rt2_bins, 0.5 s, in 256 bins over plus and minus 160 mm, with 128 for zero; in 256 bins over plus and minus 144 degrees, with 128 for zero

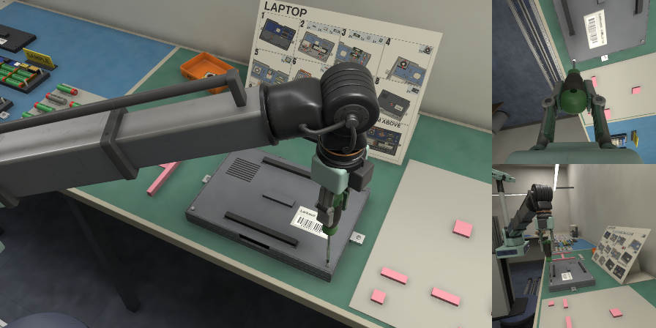R 391 -731 208, 0 0 -100, 97 -25 0, 31. Base. Camera -59 -847 820, 58 35 -74, 46 -88 -6

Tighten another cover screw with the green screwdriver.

0 125 126 127 128 128 185 198 128 128 128
